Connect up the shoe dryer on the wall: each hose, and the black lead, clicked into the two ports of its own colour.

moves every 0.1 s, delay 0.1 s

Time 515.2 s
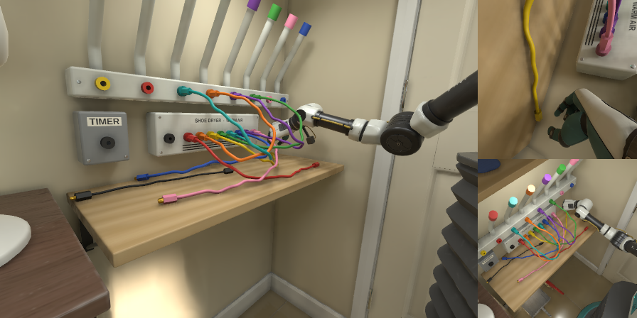C512 R541531504495559581401510487011t515528625i515566625m507543574r490541566l478539559e613505406

R499502500500499501500
hold
hold
hold
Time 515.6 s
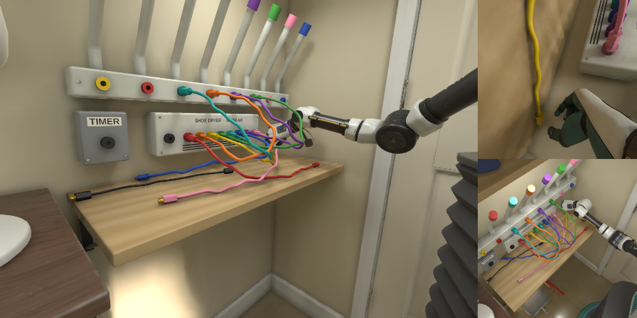C512 R540532504494559581401509486011t515528625i515566625m507543574r490541566l478539559e612505406

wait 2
R501497498
R502497497
hold
R501498498
hold
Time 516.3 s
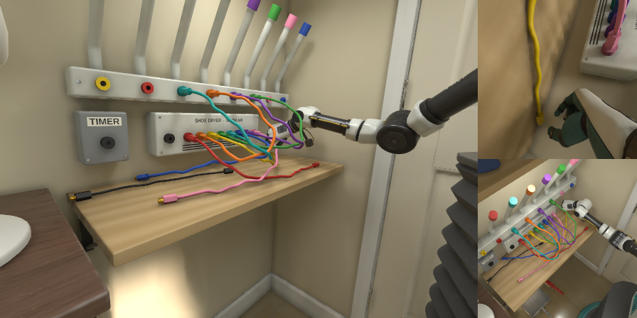C512 R540532504494559581401509486011t515528625i515566625m507543574r490541566l478539559e613505406

hold
R500502500
R501507501
R501514502501499500500
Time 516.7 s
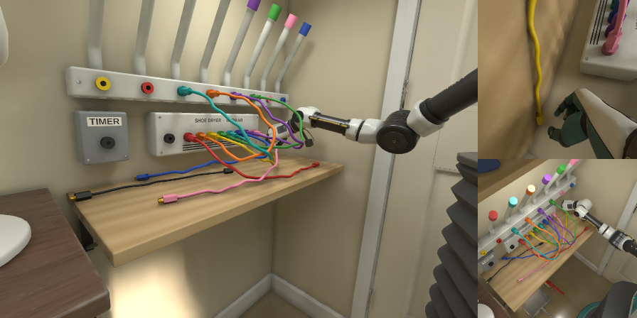C512 R540533504494559581401509486011t515528625i515566625m507543574r490541566l478539559e612505406

R502519502
R501518501
R501513500
R500505499
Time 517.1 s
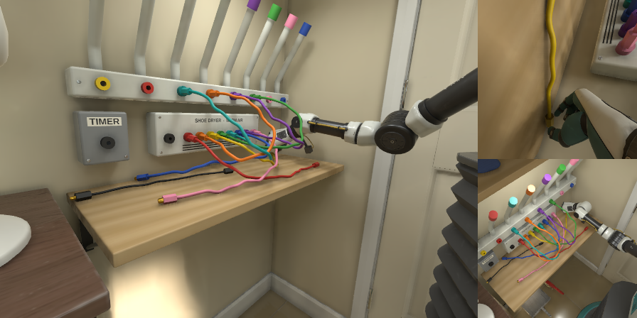C512 R541540506493558581402509485011t515528625i515566625m507543574r490541566l478539559e610505405

hold
hold
hold
Rt500506500i500496500
hold
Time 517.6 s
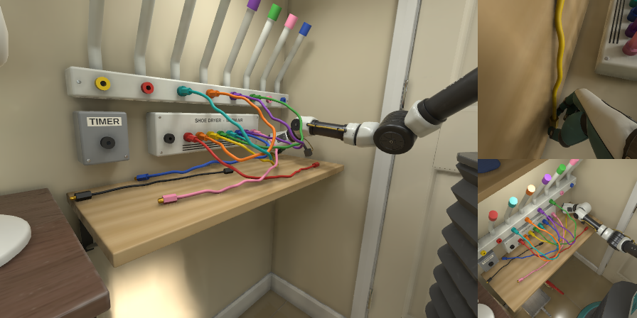C512 R540541506493558581402509485008t515531625i515564625m507543574r490541566l478539559e610505405

Rt500506499i500496500
Ri500495500
Rt501511497i502490497m500500499r500500499l501500499
Rt502522492i504479492m500500497r500500497l501500497
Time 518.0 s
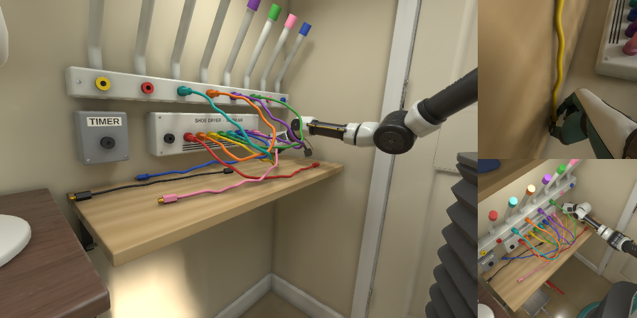C512 R540541506493558581402509485004t515533624i515562626m507543574r490541566l479539559e610505405

Rt503531486i505472486
Rm500500497r500500497l501500497
Rt504530487i504472487m500500497r500500497l501500497
Rm500500497
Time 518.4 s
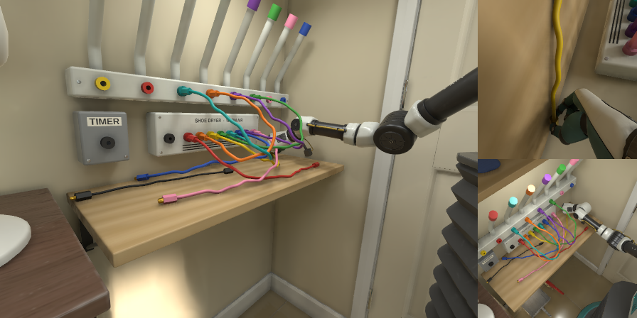C512 R540541506493558581402509485002t514535624i517561625m507544570r490540562l479539555e610505405

Rm500500497r500500497l500500498
hold
R501495498t505530486m500500497r500501497l500501498
R501490498
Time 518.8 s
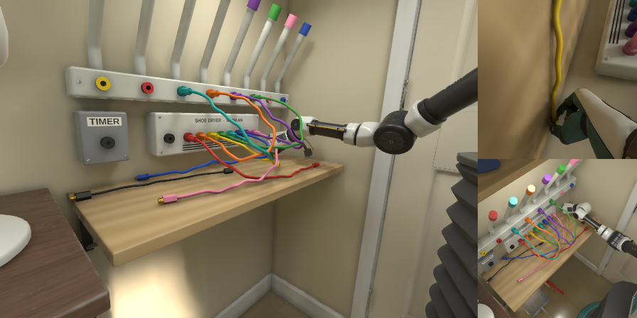C512 R540541506493558581402509485002t515535624i516560625m507544567r490540559l479539553e610505405

R502483497m500500497r500501498
R503476497
R503474497m500501498r499501498l500501499
R503476497
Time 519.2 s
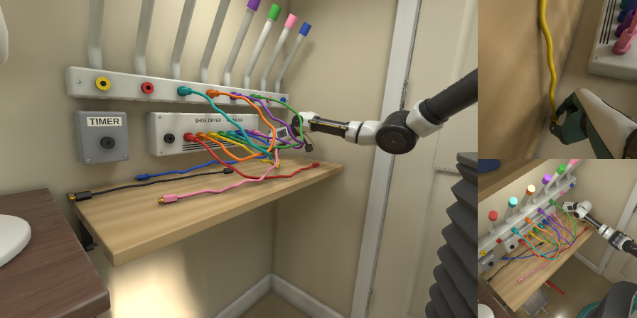C512 R541534505493558581402509485002t515535624i516561625m507544564r490542557l479540552e613505406

R501484497
hold
hold
hold
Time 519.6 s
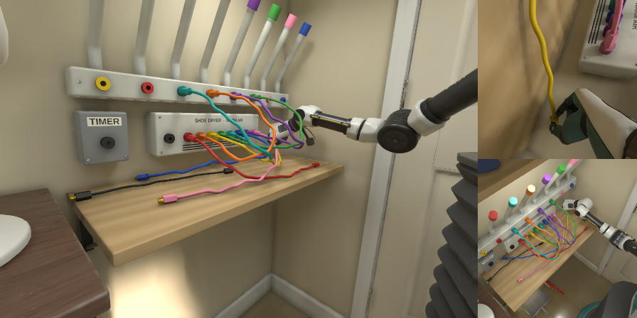C512 R541531505493558581402509485002t515535624i516561625m507545563r490542556l478541551e614504406

hold
R514498493500506500500
R527499487500512500500t504529487i505473487r500501499l500501500
R540500480500517499500
R544500477500519500500t505528488i505474488
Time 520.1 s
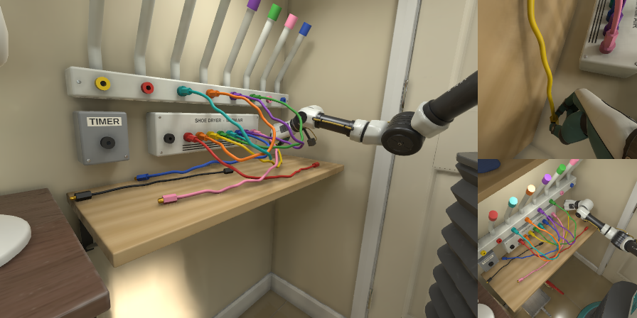C512 R547531502501558581401510494002t515535624i516561625m507545563r490542556l478542551e623509404

R547502475500521500500
R546505474500522501500
R543509476500520500500
R537512479500518500500
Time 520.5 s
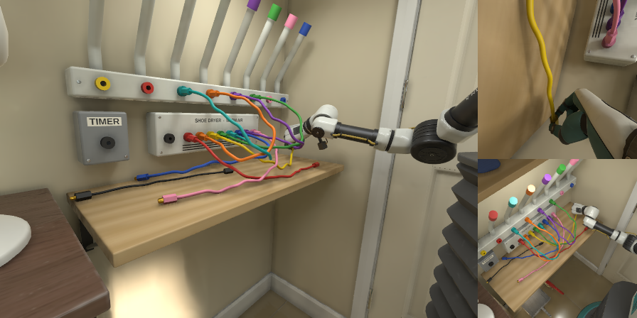C512 R565533493522559578402509520003t516535624i516561625m507545563r490543556l478542551e640511401

R528514484500514500500
R518515489500510500500
R509513494
R504509497
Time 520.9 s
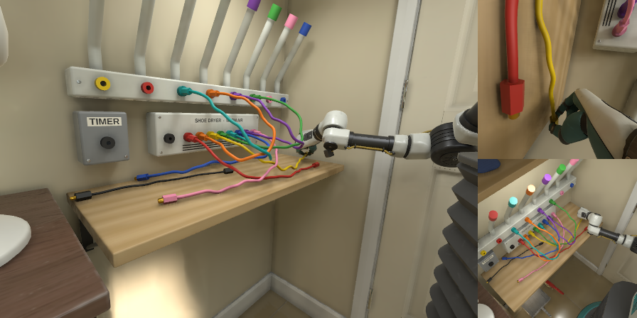C512 R575539487534559573407509536003t516535624i516561625m507545563r490543556l478542551e645513398

R502504498t503527488
hold
hold
R500498499
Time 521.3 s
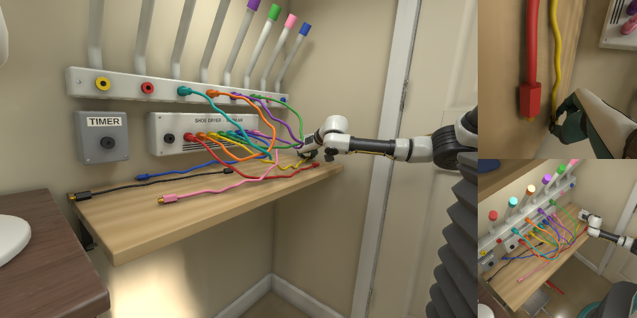C512 R575541487535559573407509536003t516535624i516561625m507545563r490543556l478542551e645514397

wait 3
Rt502521492i504480492
Rt500507498i501493498
Rt500499500i499501500
Rt500497500i498503500
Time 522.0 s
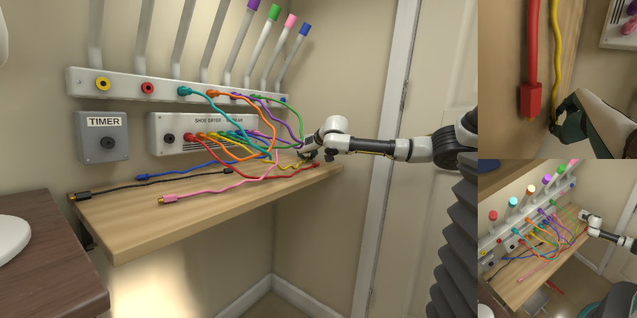C512 R575541487535559573407509536005t516533625i516562625m507545563r490543556l478542551e645514397

Rt500496500i499504500
Ri500503500
hold
Rt500497500i501500500m500500502r500499502l500499501
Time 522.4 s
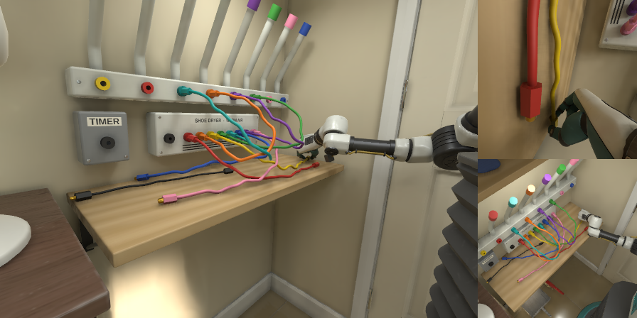C512 R575541487535559573407509536010t516530624i515565625m507545563r490543556l478542551e645514397

Rt500498500i500499500m500499506r500499504l501498503
Rm500499507r500499503l500499502
hold
Rr500500502l500500502
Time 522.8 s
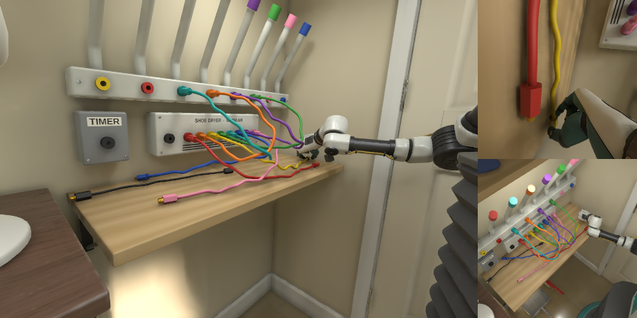C512 R575541487535559573407509536011t516528624i515565625m507544569r490542559l478540553e645514397

hold
R500495499
R500491499r500500502l501500502
R500484499
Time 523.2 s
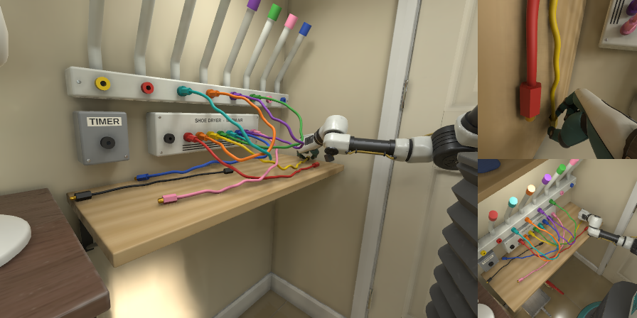C512 R575539487534559573407509536011t516528624i515565625m507544570r490541562l478540556e645514398

R501480498m499500502r500500502l501499502
R501479497i500501500r500500502l500499502
R501480493m499500502r500500502l500499502
R502479480m500500502
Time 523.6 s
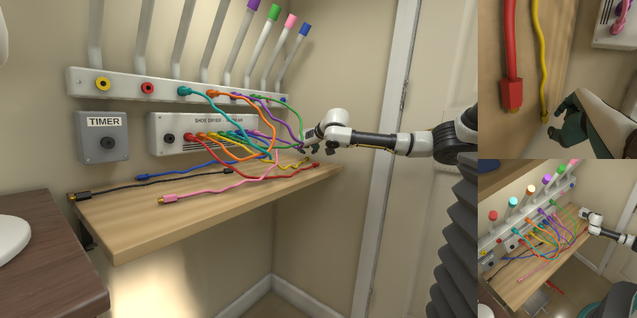C512 R575532486535559573407509536012t516528624i515566625m506543572r490541564l478539558e647510400

R503477464499501501500m500500502r500499501l501500501
R504479450498501502500r500499501
R504484443497501502500
R504489439497502502500r500499501l500500501
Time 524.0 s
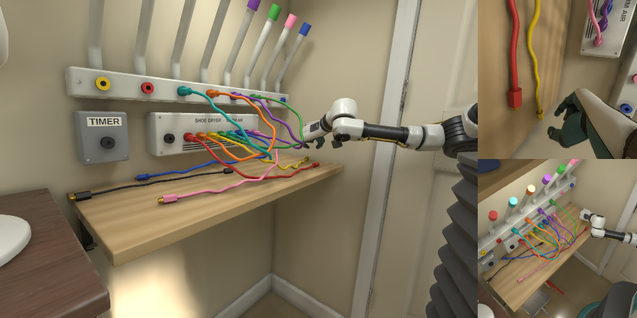C512 R576526468534561572407508537012t516528624i515566625m506543574r490540565l479539559e656506401

R504490438497502503500r500500501
R504490438496502503500
R505490438496502502500
R504491442497502502500
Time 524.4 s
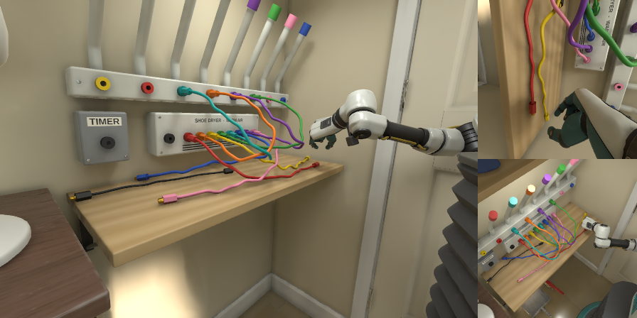C512 R577523448533565569408506538012t516528624i515566625m506543574r490540566l479539560e657514392

R503492449
R502494462
R501496474
R500497486
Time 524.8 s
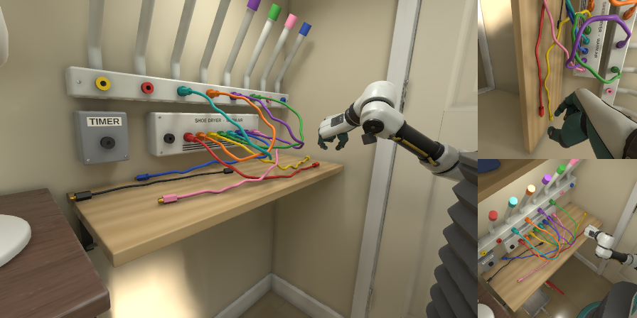C512 R578521432533566568408506539012t516528624i515566625m506543574r490540566l479539560e648529374

hold
hold
hold
hold
hold
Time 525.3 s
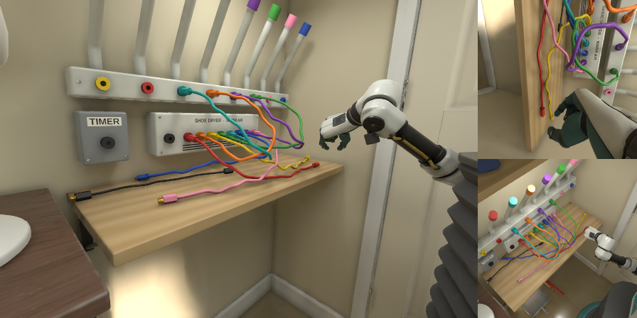C512 R578521432533566568408506539012t516528624i515566625m506543574r490540566l479539560e646530371

R499499499
hold
R499499499
R499499498
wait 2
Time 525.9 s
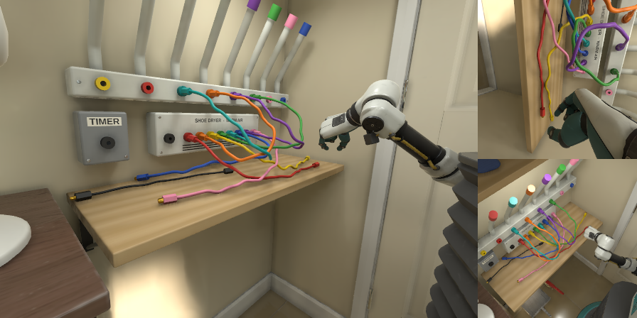C512 R578522431533566568408506539012t516528624i515566625m506543574r490540566l479539560e645531370

B499503500
B496511501
R500498498500500500500 B491523501
B486536502
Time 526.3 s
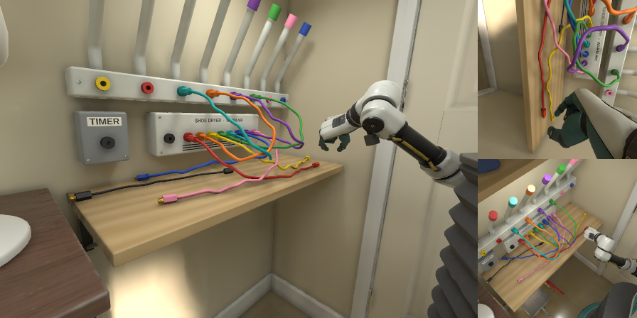C512 R577522428533566567408506539012t516528624i515566625m506543574r490540566l479539560e644531365

B483545503
B481551503
B480554503
B480553503
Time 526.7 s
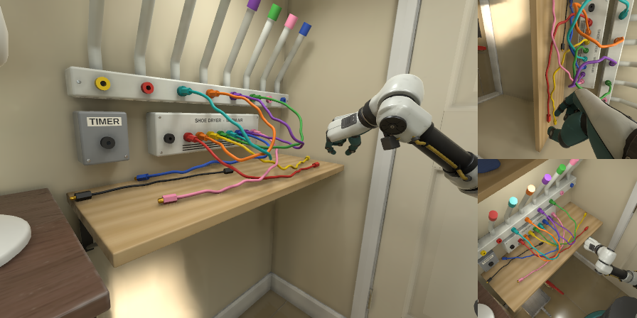C512 R574521402532566568408506538012t516528624i515566625m506543574r490540566l479539560e642531344

B482547503
R500499501 B485539502
B489529501
B493518501
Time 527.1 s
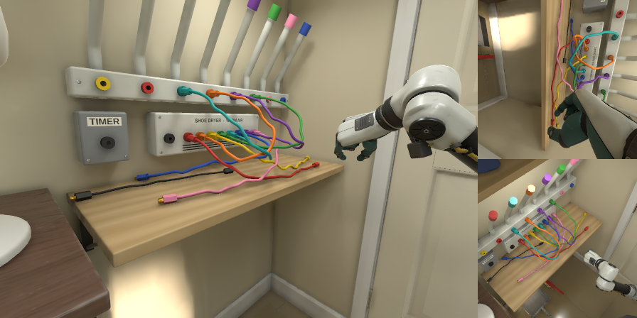C512 R573521386532566568408506538012t516528624i515566625m506543574r490540566l479539560e642530328

hold
hold
hold
hold
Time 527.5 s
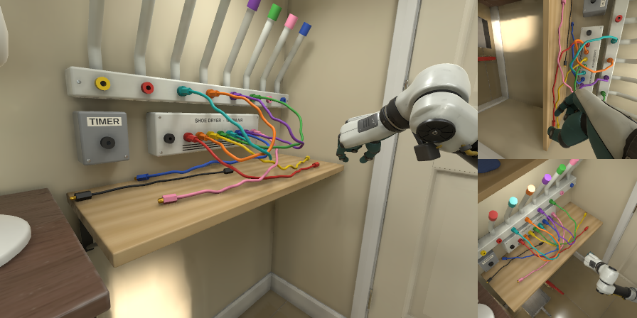C512 R573522386532566568408506538012t516528624i515566625m506543574r490540566l479539560e641530327

hold
hold
hold
hold
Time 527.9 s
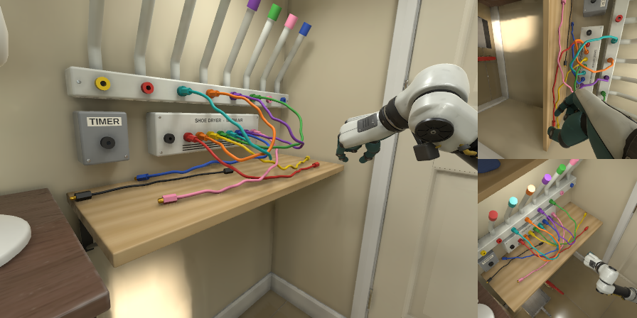C512 R572521385532566568408506538012t516528624i515566625m506543574r490540566l479539560e641530326

R500499499
hold
hold
R493498496499501501500
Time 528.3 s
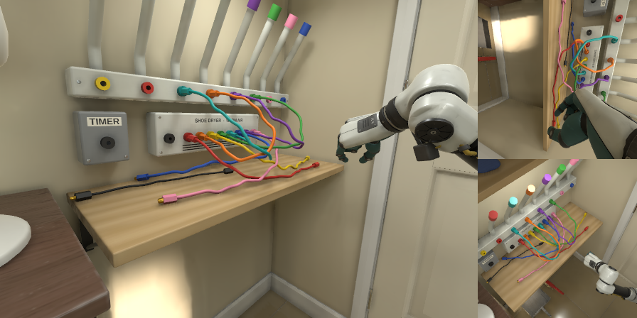C512 R572522385532566568408506538012t516528624i515566625m506543574r490540566l479539560e641530326

R485499492497502503500
R471500486493503506500
R461501481490504508500
R453500478487506511500
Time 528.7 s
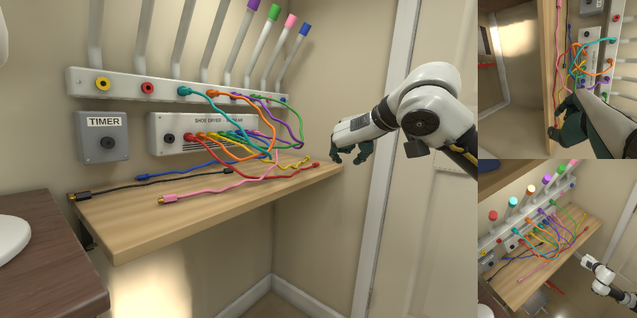C512 R563522381530573562409503540012t516528624i515566625m506543574r490540566l479539560e624535316

R451500478486507513500
R453499479485508514500
R457499480485508514500
R460498481485507515500
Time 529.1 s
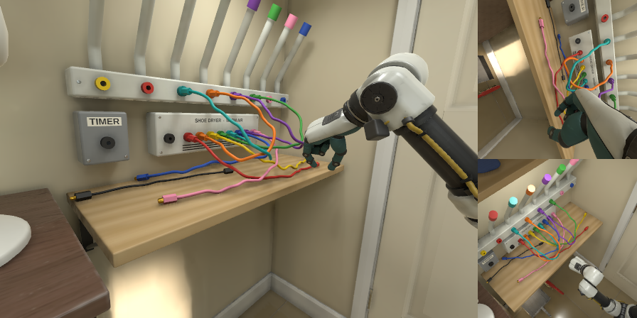C512 R545523374521587544413496549012t516528624i515566625m506543574r490540566l479539560e603533307

R461498482485507515500
R463497483485507515500
R463496483484507514500
R464496484484507514500
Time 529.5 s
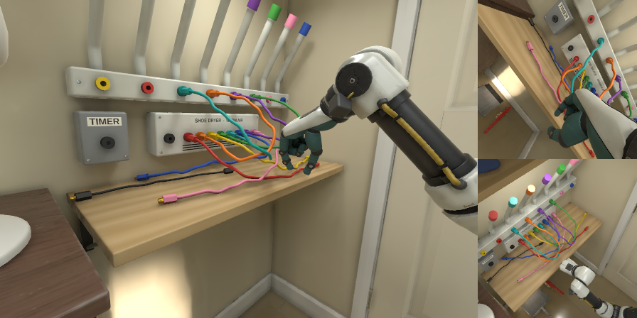C512 R530523367507597525420490559012t516528624i515566625m506543574r490540566l479539560e593530305

R464496484484507514500
R465496485484507514500
R465494486484507514500
R464494488484507514500
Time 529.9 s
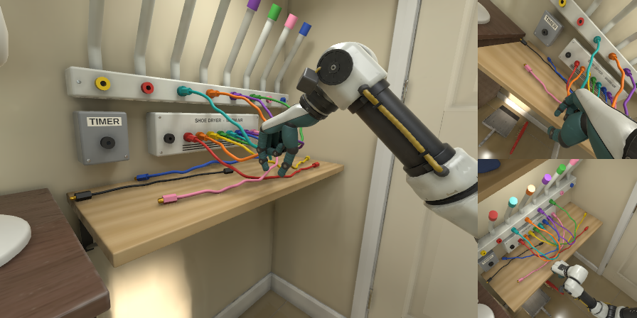C512 R514522361488599502428490569012t516528624i515566625m506543574r490540566l479539560e586527305

R464494489484506514500
R462494491483506514500
R461495494483506513500
R458498499483507513500
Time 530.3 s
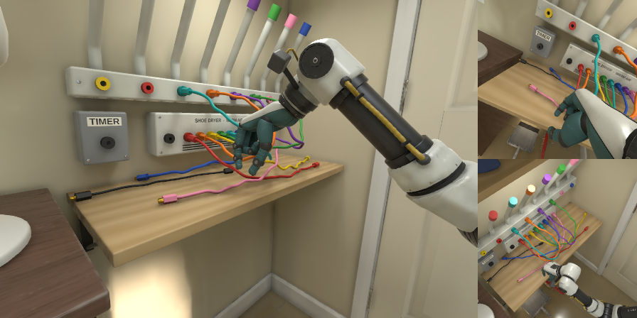C512 R499521357471594483436494576012t516528624i515566625m506543574r490540566l479539560e581524307

R456502502484507513500
R454507507483507514500
R453511510484507514500
R455518514485507512500
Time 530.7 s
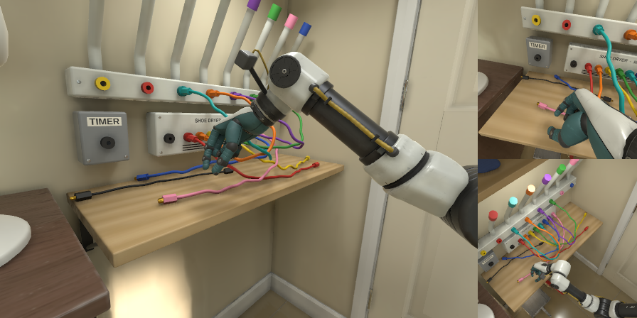C512 R483523360455584469442499582012t516528624i515566625m506543574r490540566l479539560e578520314

R460522515487506511500
R472521512491504508500
R484516508495503506500
R494509503
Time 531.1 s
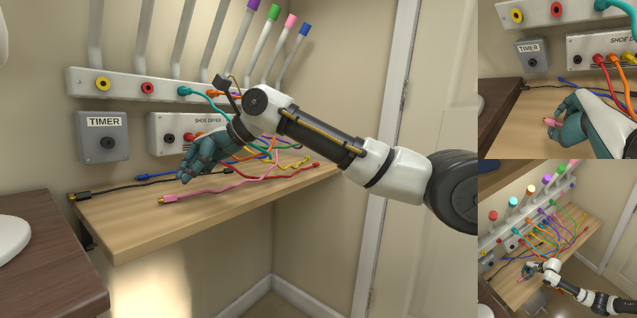C512 R471531364445574461447505585012t516528624i515566625m506543574r490540566l479539560e575517318

hold
hold
R501499499
hold
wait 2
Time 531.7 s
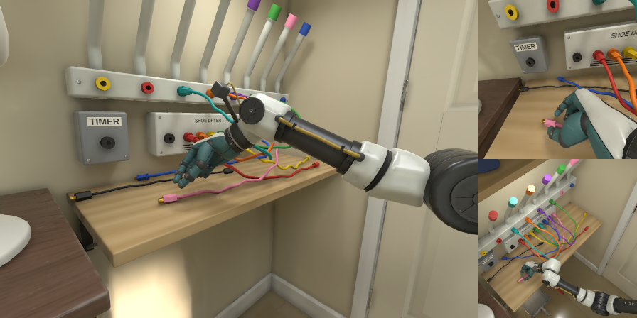C512 R470532365444573462448504585012t516528624i515566625m506543574r490540566l479539560e575517318

hold
R501498499
R502498499
hold
R501498499
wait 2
R497502499500499500500
R493506498500498500500
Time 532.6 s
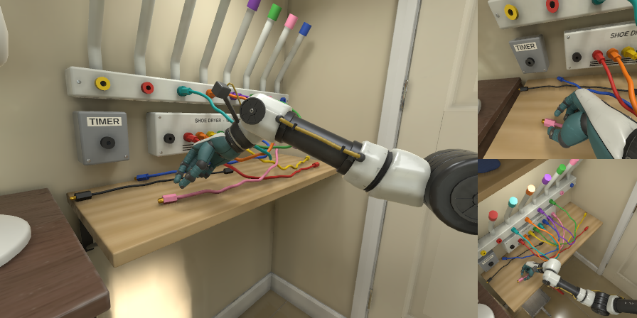C512 R471532365444573462447504585012t516528624i515566625m506543574r490540566l479539560e575517318

R489515498500497500500
R487520498
R491521498500498500500
R496514499
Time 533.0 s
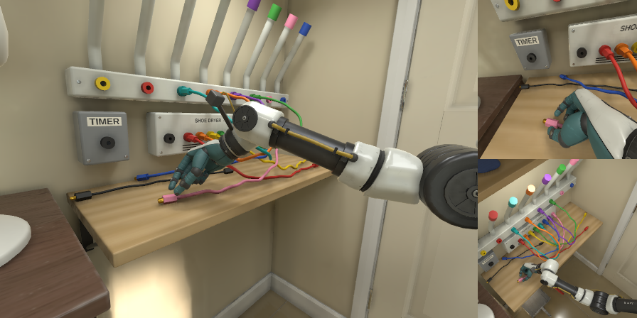C512 R466538365445573460445505583012t516528624i515566625m506543574r490540566l479539560e573515319

R500506500
hold
Rt499500500
hold
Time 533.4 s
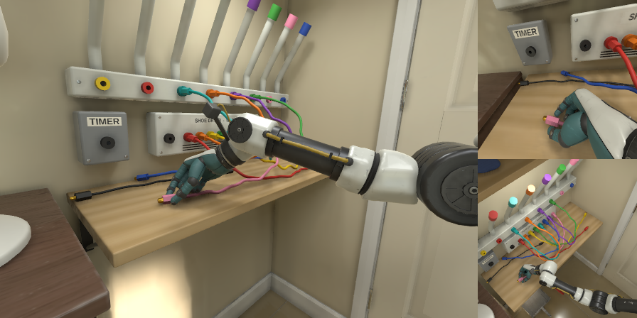C512 R466541365445573459444504583012t515528624i516566625m506543574r490540566l479539560e573515319

Ri499499500
Rt500505500i500496500
hold
Rt500505500i500495500
Rt500500499i500497500
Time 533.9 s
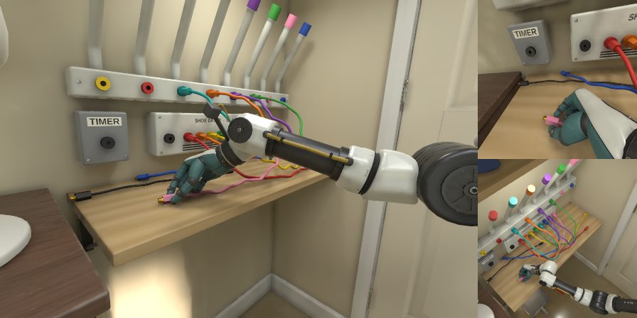C512 R466541365445573459444504583007t515531625i516564626m506543574r490540566l479539560e573515319

Rt500505498i500494498r500500499l500500499
R500500498t501511497i501489497m500500497r500500497l500500497
Rt501515496i502486495
Ri502487496m500500497r500500497l501500497
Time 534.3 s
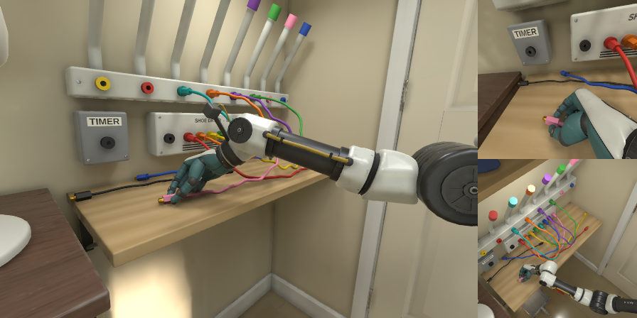C512 R466541365445573459444504583005t515532624i516561625m506544571r490540563l479539557e573515319

Rm500500497r500500497
Rm500500497l501501498
Rm500500497r500500497l500500498
hold
R501499497m500500497r500501497l500500498
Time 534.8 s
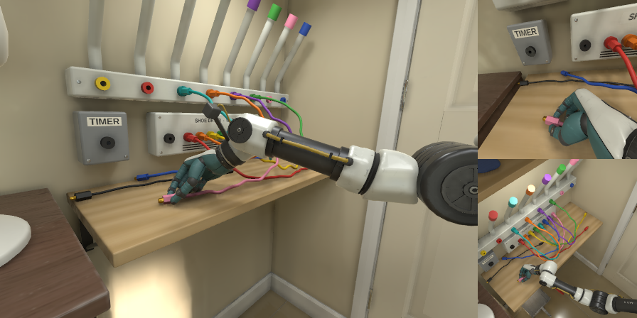C512 R466541365445573459444504583005t515532624i516561625m506544568r490540560l479539554e573514319

R502499496
R503499495
R503499495m500500497r500501498l500501498
R503499494
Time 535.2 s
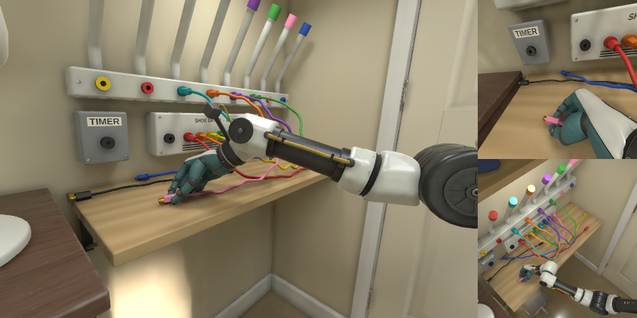C512 R467541364445573459444504583005t515533624i516561625m506544564r490542557l479540552e574515319

R503499494
R503499495m500501499r499501499l500501499
hold
hold
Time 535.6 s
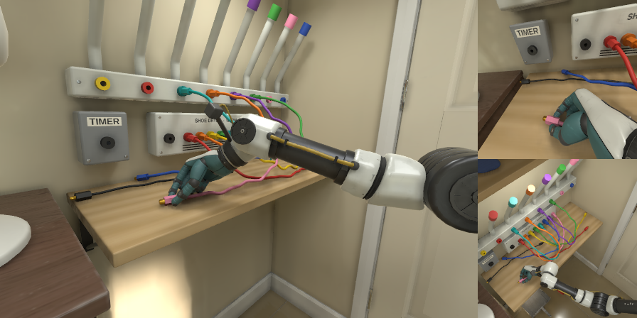C512 R467541363445573459444504583005t515533624i516561625m506545563r490542556l478542551e574516318

hold
Rt502516495i503485495
Rt503526490i504476490m500500501r500500501l500500501
Rt504530487i505472487r500501500
Ri503472487
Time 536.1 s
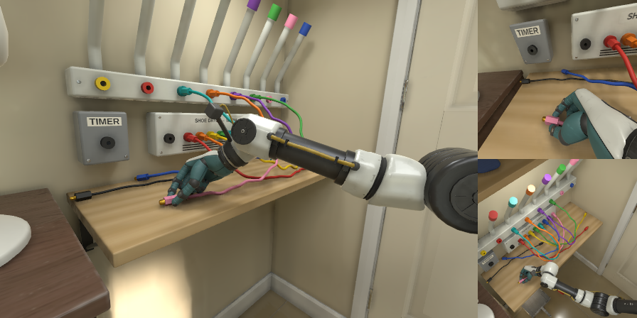C512 R467541363445573459444504583004t515533624i520559625m506545563r490543557l478542552e574516318

R500494499t504530487l501500499
R500489499m500500499
R500479500t505531486
R499472501t504525491i504479492r500500499
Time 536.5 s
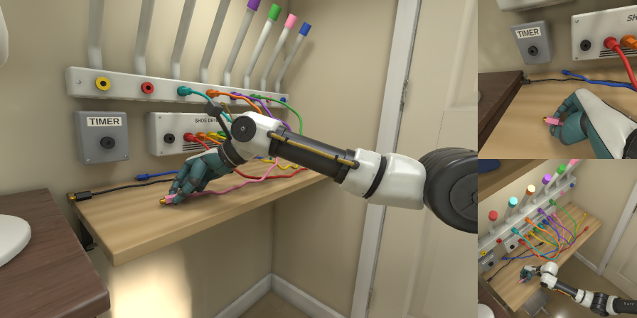C512 R467539363445573459444505583004t513533624i516559625m507545563r490543556l478542551e574516318

R499473501t503516495i502487496m500501499l500500499
R500480500i502487496
R500488499
Rm500500501
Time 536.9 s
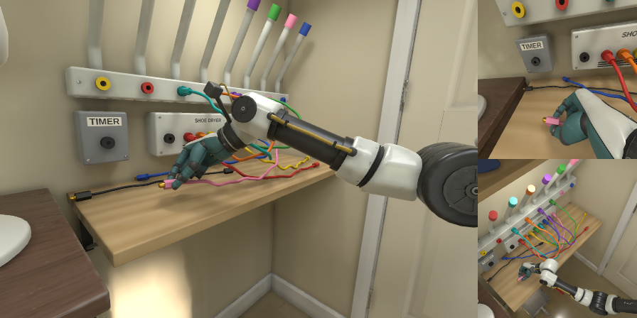C512 R467531363445573459444504583005t513533624i516560625m507546562r490543555l478542550e573514319

hold
hold
R507496498500501500500t504521493i502481493l500500501
R515493497500503500500t505522492i503480492
R528490496500506501500
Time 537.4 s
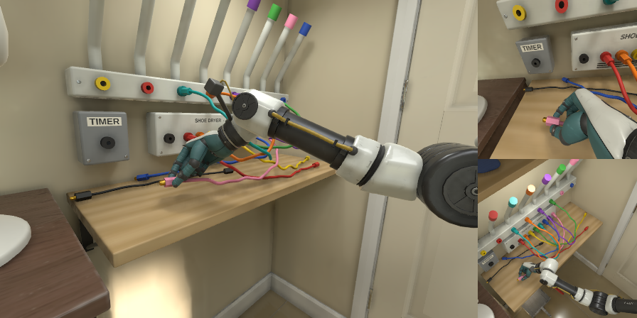C512 R469530363445573460445505584004t512533624i516560625m507545563r490543555l478542551e574516318

R538488495500508501500
R550487495500510502500
R557485495499511502500t505527490i502476490
R562486496498512502500t506531487i504473487
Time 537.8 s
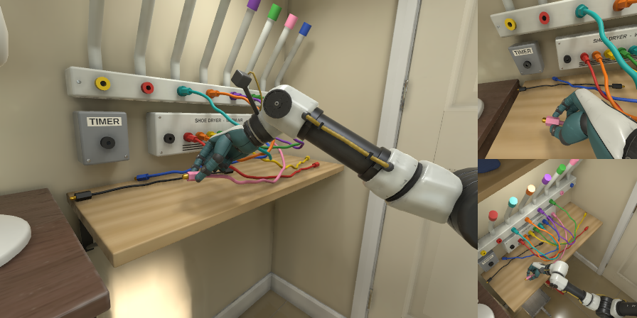C512 R485526362439572467456504590004t512534624i519559625m507546563r490543555l478542551e586525313

R563486497498512503500t507534484i503469484
R563488500498512503500t510537482i503466481
R562488504499512502500t513541478i507463478
R559488513502512499500t514542476i508462476
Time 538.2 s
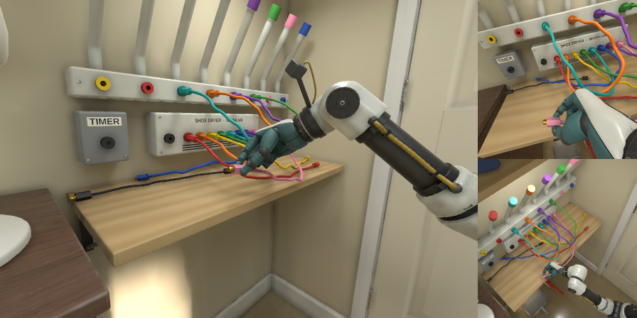C512 R508522362431569476471504595003t508534624i516558625m507546563r490543555l478542551e603533310

R556488521505512497500t514543476i508463477
R550488531509513494500
R545490537511514492500
R543491540512515490500
